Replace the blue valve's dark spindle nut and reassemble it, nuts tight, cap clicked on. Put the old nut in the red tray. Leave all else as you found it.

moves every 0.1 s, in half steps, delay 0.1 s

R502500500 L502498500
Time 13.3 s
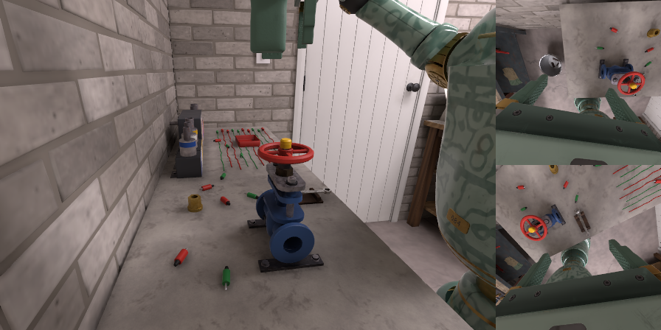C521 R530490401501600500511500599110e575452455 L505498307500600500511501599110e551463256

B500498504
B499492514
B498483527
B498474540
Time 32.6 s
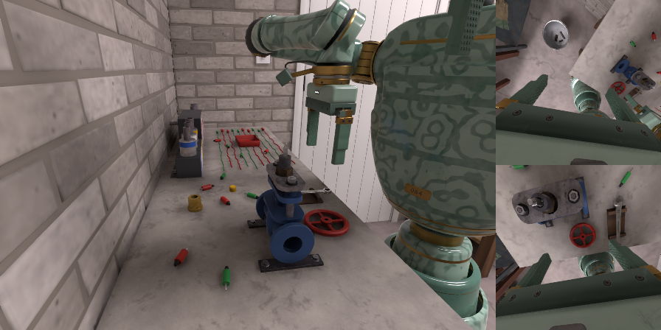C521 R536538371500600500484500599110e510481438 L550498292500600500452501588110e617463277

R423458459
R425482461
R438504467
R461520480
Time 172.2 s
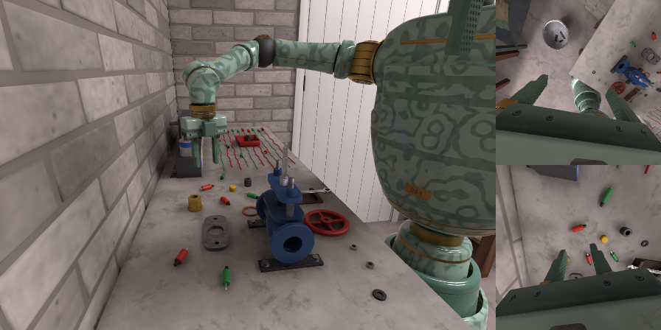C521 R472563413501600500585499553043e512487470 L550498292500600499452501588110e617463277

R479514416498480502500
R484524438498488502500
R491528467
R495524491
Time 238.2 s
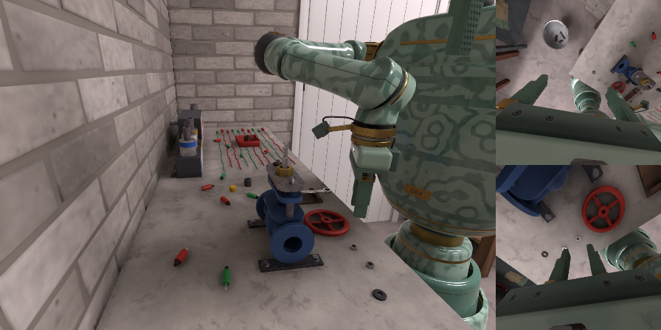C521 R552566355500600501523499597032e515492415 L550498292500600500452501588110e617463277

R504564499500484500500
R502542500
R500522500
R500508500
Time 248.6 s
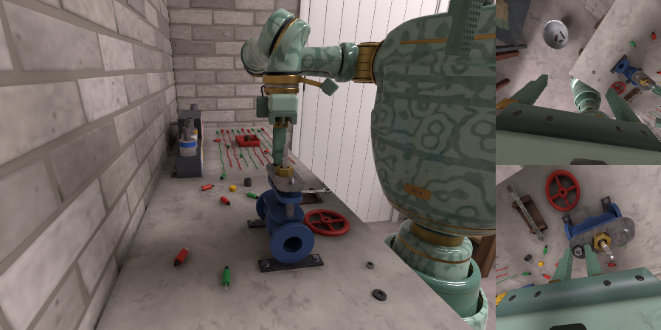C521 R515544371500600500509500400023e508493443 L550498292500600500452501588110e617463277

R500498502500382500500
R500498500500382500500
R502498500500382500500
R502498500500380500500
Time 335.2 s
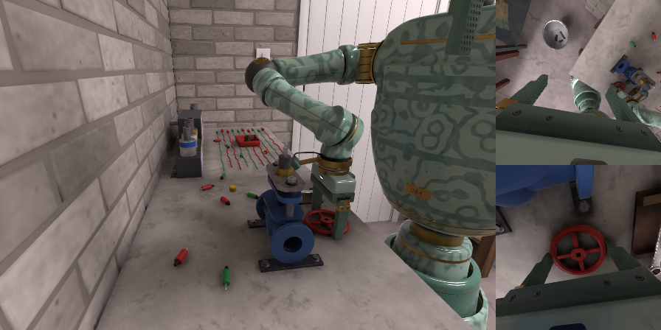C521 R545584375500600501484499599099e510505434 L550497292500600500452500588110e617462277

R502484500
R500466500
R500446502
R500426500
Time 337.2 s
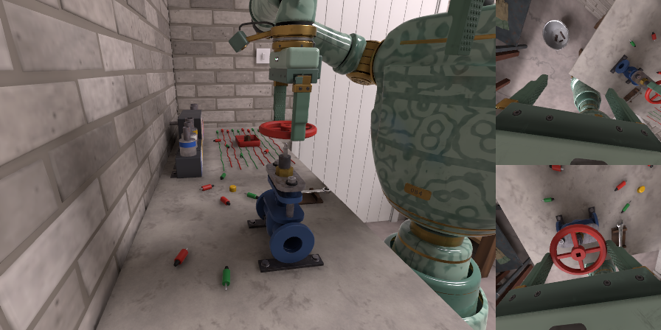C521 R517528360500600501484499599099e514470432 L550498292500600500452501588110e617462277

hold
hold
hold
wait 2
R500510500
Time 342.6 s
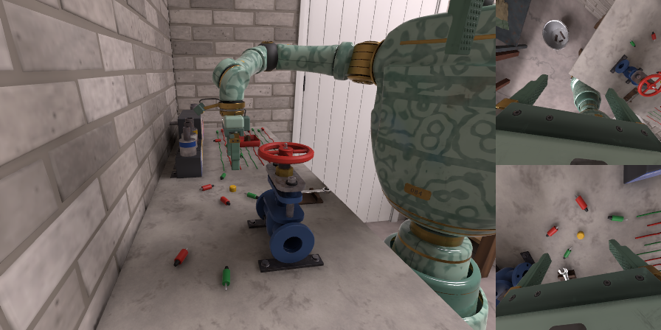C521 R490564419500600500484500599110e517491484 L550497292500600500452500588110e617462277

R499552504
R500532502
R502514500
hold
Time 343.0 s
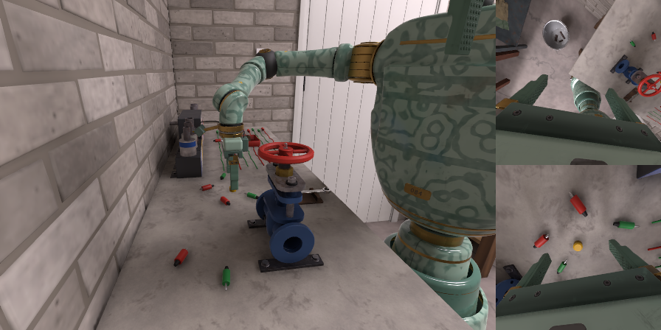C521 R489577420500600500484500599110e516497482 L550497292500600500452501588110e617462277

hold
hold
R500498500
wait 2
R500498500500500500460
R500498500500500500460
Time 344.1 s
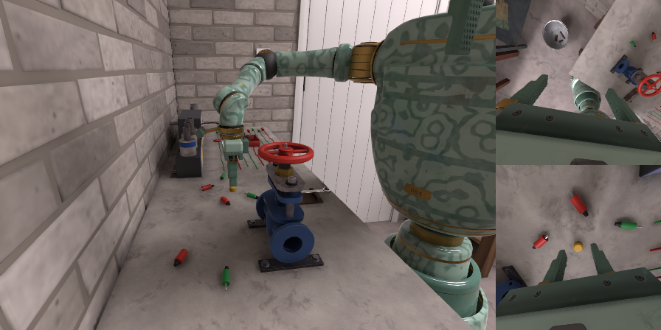C521 R489577420500600500484500599034e516497482 L550497292500600500452501588110e617462277

R500500500
R500512500
R500524500
R500528502
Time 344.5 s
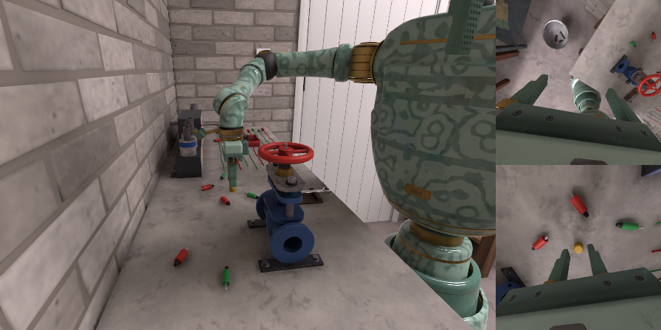C521 R489579420500600500484500599034e516497482 L550497292500600500452501588110e617462277

R500524500
R502514500
hold
hold
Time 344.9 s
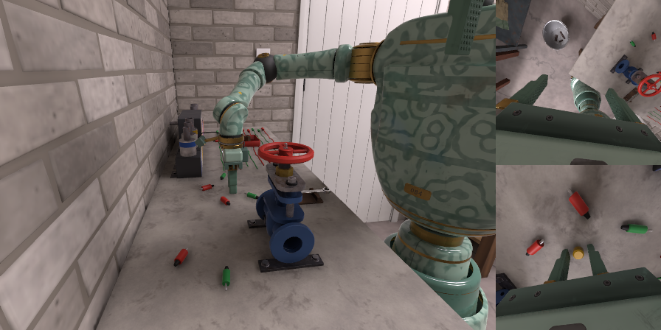C521 R489584420500600500484500599034e515500481 L550497292500600500452501588110e617462277

hold
hold
R500500500500500500475
hold
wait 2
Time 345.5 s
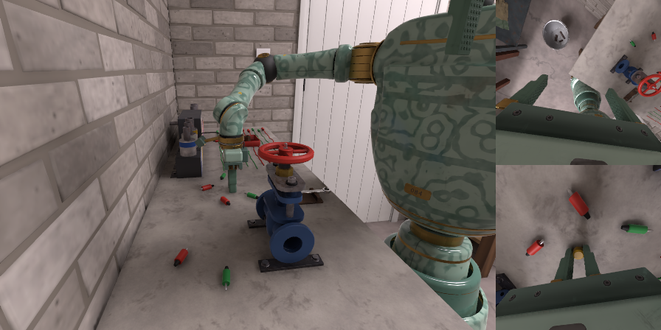C521 R489584420500600500484500599019e515500481 L550497292500600500452501588110e617462277

R500492502
R500482502
R502466500
R504446497
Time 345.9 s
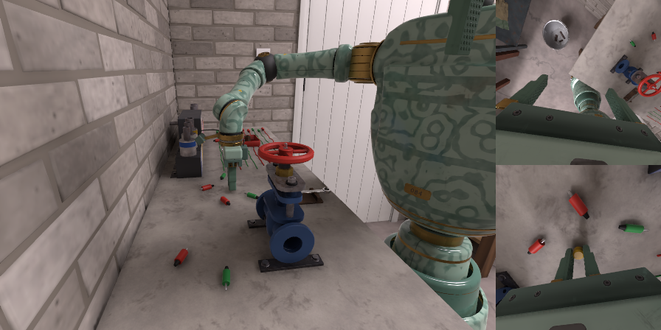C521 R489581420500600500484500599018e516499481 L550498292500600500452501588110e617462277

R503424495
R505408493
R510400486
R513398480
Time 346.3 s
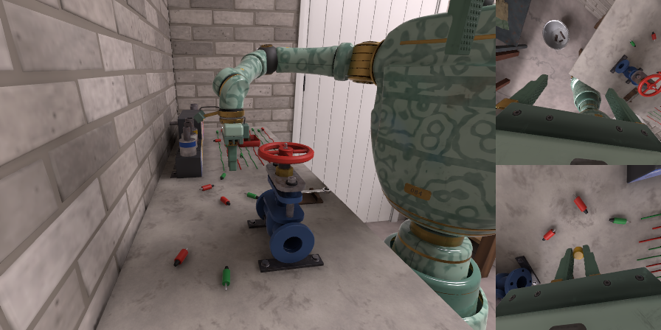C521 R490564419500600500485500599018e517493484 L550497292500600500452501588110e617462277

R514400472
R519404463e494452475
R523412452e493450465
R528420441
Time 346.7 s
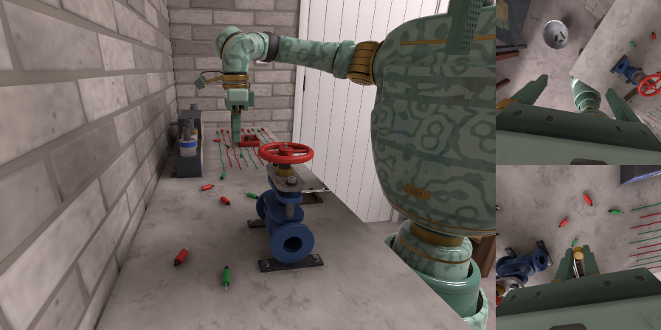C521 R494540410500600500484500599018e516481479 L550498292500600500452501588110e617462277

R532428432
R535440426
R538452417
R541464413
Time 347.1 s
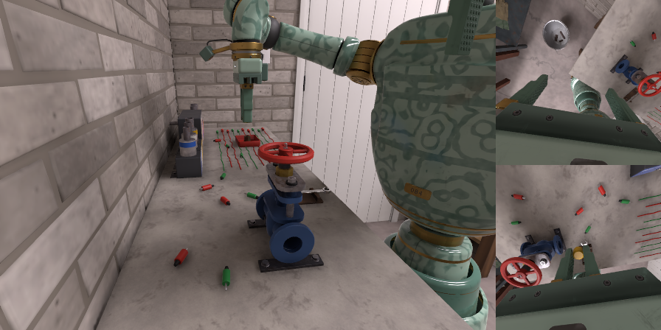C521 R501527394500600500485500599018e514473465 L550498292500600500452501588110e617462277

R543474411
R543482409
R542490407
R541500411
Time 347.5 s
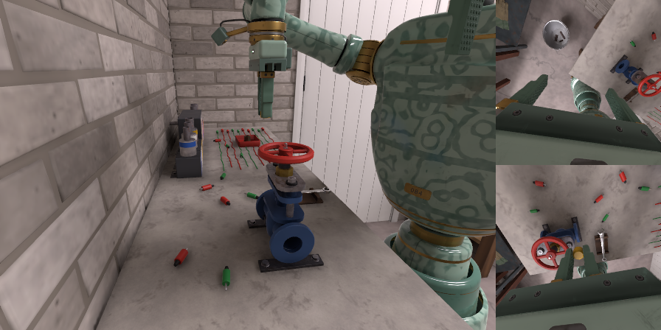C521 R511523374500600500484500599018e513469446 L550497292500600499452501588110e617462277

R535508424
R526518443498500502500
R515524467
R506524487
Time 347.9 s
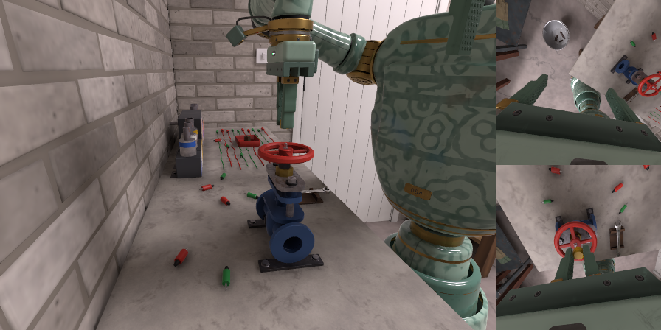C521 R517526361500600500484500599018e514470434 L550498292500600500452501588110e617462277

R502518498
R500508502500500500500
hold
hold
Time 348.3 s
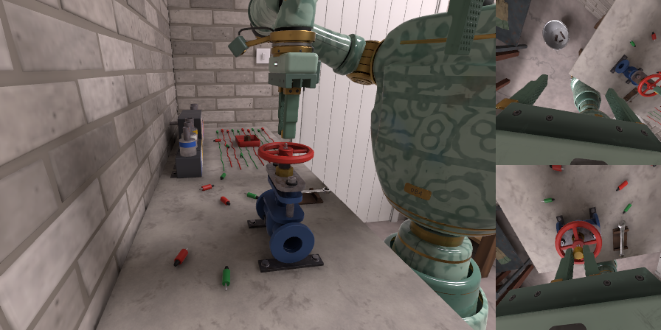C521 R517529360500600500485500599018e513472433 L550497292500600500452500588110e617462277

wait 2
R502510500
R502518500
R500520502
R500518502
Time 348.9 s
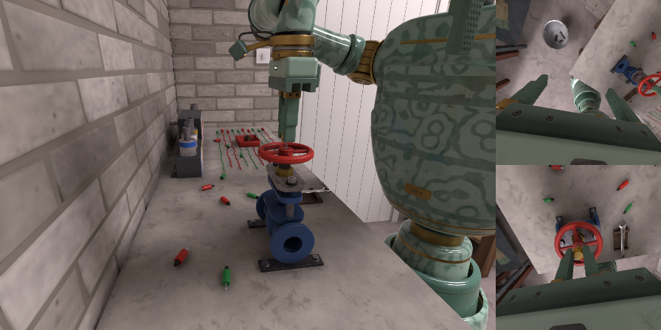C521 R517531360500600500485500599018e513474433 L550498292500600500452500588110e617462277

hold
hold
R502502502
hold
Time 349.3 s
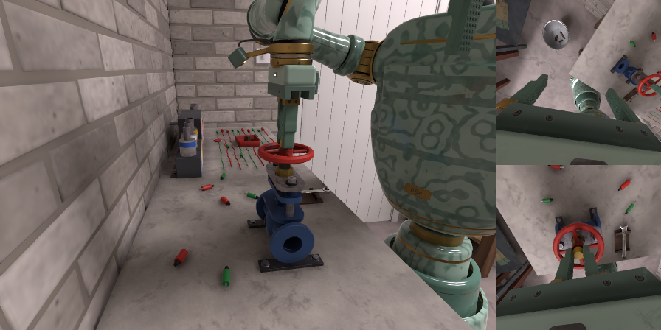C521 R517533360500600500485500599018e513474433 L550498292500600500452500588110e617462277

hold
R502508502
R502516502
R500522502
R500528502
R500530502
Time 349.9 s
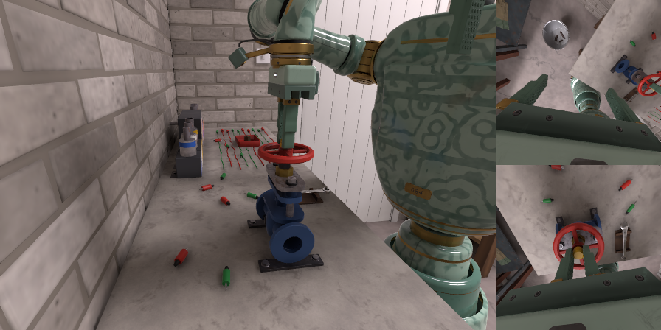C521 R517533360499600499485501599018e513475433 L550497292500600500452500588110e617462277

hold
R502520502
R502512502
R502504502
R502498502
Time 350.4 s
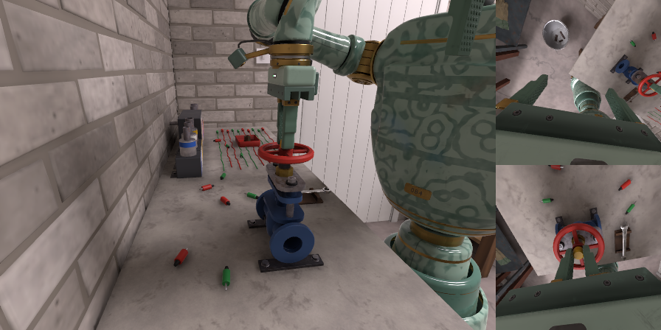C521 R517533360500600500485500599018e513475433 L550498292500600500452500588110e617463277

R502496502
hold
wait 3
R502496502500500500531
hold
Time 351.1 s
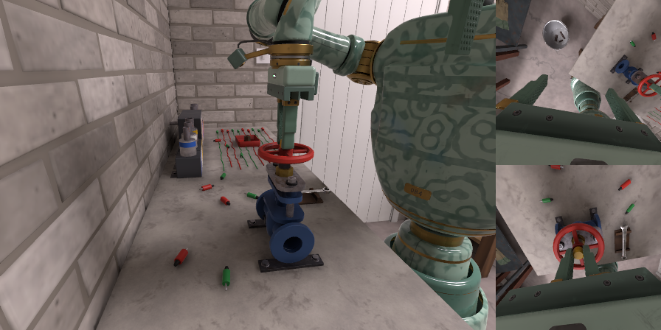C521 R517533360500600500485500599018e513474433 L550497292500600500452501588110e617462277

hold
hold
R500494500
R500482500
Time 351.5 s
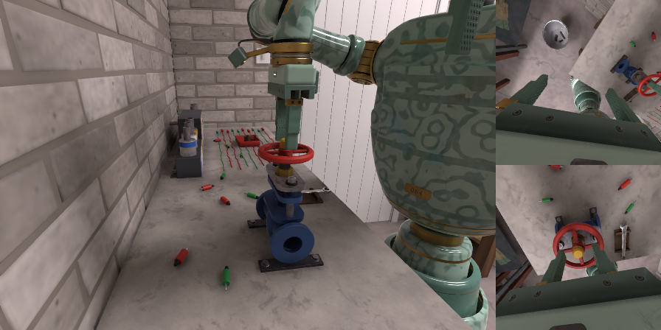C521 R517532360500600500485500599049e513474433 L550498292500600500452501588110e617462277

R505464503
R509442509
R520432525
R540436549
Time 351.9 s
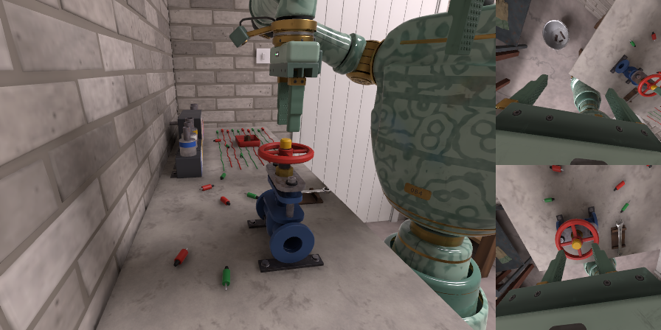C521 R519521363500600500485500599049e515468435 L550498292500600500452500588110e617462277

R550450563
R552466565
R545482554
R530492536
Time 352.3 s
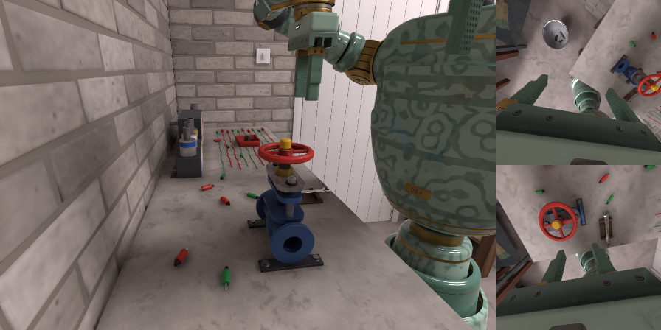C521 R528513374499600499485501599049e515464444 L550497292500600500452500588110e617462277

R515496520
R507498509
hold
hold
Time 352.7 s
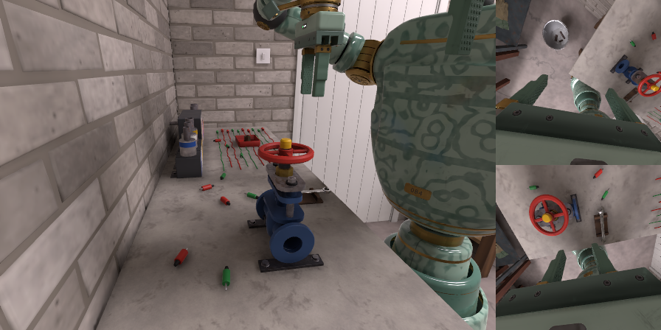C521 R531513378500600500485500599049e516463449 L550497292500600500452500588110e617462277

hold
hold
hold
hold
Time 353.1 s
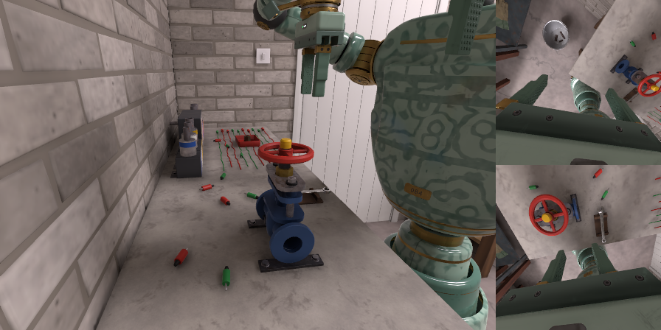C521 R531513378500600500485500599049e516463449 L550497292500600500452500588110e617462277

hold
hold
hold
hold
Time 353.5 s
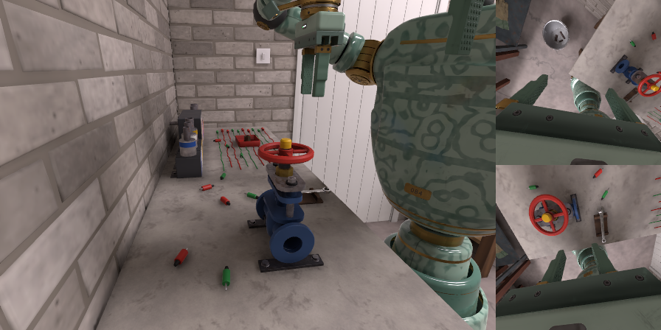C521 R531513378500600500485500599049e516463449 L550497292500600500452500588110e617462277

done
